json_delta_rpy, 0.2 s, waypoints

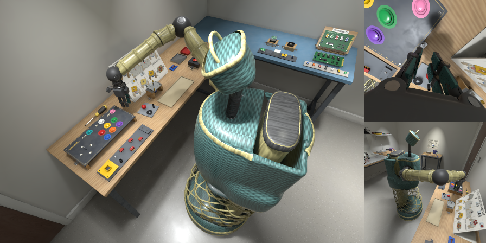R 738 -121 107, 0 1 -100, 23 -97 -1, 24. Base. Camera 28 513 980, 27 -55 -79, -93 -37 -5

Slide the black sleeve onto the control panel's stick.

{"arm": {"position": {"x": -47.8, "y": -31.6, "z": 0.7}, "rotation": {"roll": -0.1, "pitch": 0.5, "yaw": -2.5}}, "base": {"forward": -0.1, "left": 0.0, "turn_left": 0.0}}
